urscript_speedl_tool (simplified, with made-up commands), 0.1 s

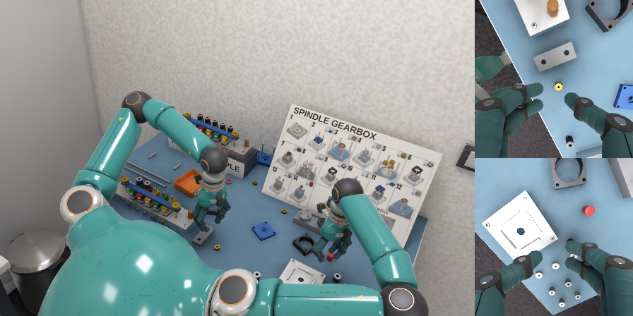R 311 901 736, 0 100 0, 87 0 48, 28, tips 0 -23 145, 12 22 147, -12 22 147. L -17 907 843, -1 100 1, 83 0 56, 26, tips 0 22 145, 12 -21 146, -12 -21 147. Base. Camera 1014, 4 62 79, 100 -7 0

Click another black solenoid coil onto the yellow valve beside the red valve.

right: speedl(in_tool([0.000, 0.000, 0.000, 0.00, 0.00, 0.00]), a=5)
right: rq_move(198)
right: set_thumb([0.000, 0.000, 0.000])
right: set_index([0.000, 0.000, 0.000])
right: set_middle([0.000, 0.000, 0.000])
left: speedl(in_tool([-0.270, 0.093, 0.052, 0.06, 0.07, 0.43]), a=5)
left: rq_move(202)
left: set_thumb([0.000, 0.000, 0.000])
left: set_index([0.000, 0.000, 0.000])
left: set_middle([0.000, 0.000, 0.000])
set_base([0.000, 0.000, 0.00])
